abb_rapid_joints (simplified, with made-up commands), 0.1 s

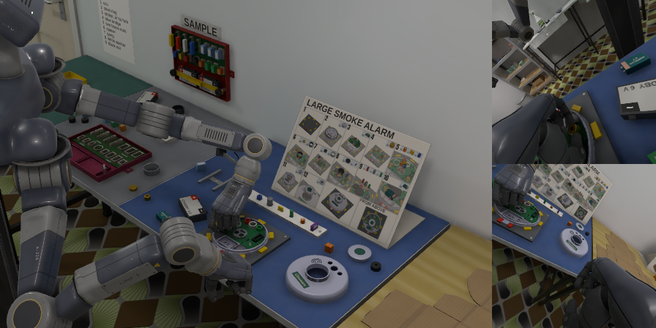R joints 93 59 -68 101 75 -80 -22, 424 -414 114, 0 0 -100, 94 33 0, 11, tips 17 28 106, 17 65 108, 6 43 74, -10 40 66, -21 39 60. L joints -11 70 -60 27 91 -98 -108, 491 -72 18, -3 -2 -100, 80 60 -4, 6, tips 19 -31 106, 19 -62 108, 6 -43 67, -10 -40 60, -22 -40 55. Torso joints 551. Base. Camera 209 -1402 1070, 21 82 -53, 97 -25 -1
T_ROB_R: MoveAbsJ [92.6,58.9,-68.0,101.1,74.9,-80.2,-21.9], v10, fine, tool0;
T_ROB_R: g_MoveTo 11.1;
T_ROB_R: Set_thumb [17.1,28.2,105.9];
T_ROB_R: Set_index [17.5,65.1,107.6];
T_ROB_R: Set_middle [6.1,43.4,74.0];
T_ROB_R: Set_ring [-9.9,40.2,65.9];
T_ROB_R: Set_little [-21.5,39.3,59.8];
T_ROB_L: MoveAbsJ [-11.2,69.8,-59.6,27.0,91.5,-97.6,-108.1], v10, fine, tool0;
T_ROB_L: g_MoveTo 6.3;
T_ROB_L: Set_thumb [19.0,-31.4,106.0];
T_ROB_L: Set_index [18.6,-62.1,107.5];
T_ROB_L: Set_middle [6.5,-43.4,67.5];
T_ROB_L: Set_ring [-10.0,-40.2,60.4];
T_ROB_L: Set_little [-21.5,-39.6,54.8];
Set_torso [551.0];
Set_base [0.0,0.0,0.0];

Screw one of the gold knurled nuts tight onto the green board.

T_ROB_R: MoveAbsJ [92.7,58.9,-68.0,101.3,74.9,-80.3,-21.7], v10, fine, tool0;
T_ROB_R: Set_thumb [17.0,28.0,106.0];
T_ROB_R: Set_index [17.5,64.4,107.4];
T_ROB_R: Set_middle [5.7,43.5,73.9];
T_ROB_R: Set_ring [-9.9,39.9,65.8];
T_ROB_R: Set_little [-21.3,39.3,59.9];
T_ROB_L: MoveAbsJ [-12.0,70.2,-59.7,26.2,91.5,-98.4,-109.3], v40, fine, tool0;
T_ROB_L: g_MoveTo 9.2;
T_ROB_L: Set_thumb [18.7,-29.5,105.9];
T_ROB_L: Set_index [19.1,-64.0,107.5];
T_ROB_L: Set_middle [6.5,-43.5,67.7];
T_ROB_L: Set_ring [-10.2,-40.3,60.4];
T_ROB_L: Set_little [-21.1,-39.6,55.0];
Set_base [-0.2,-0.2,0.0];
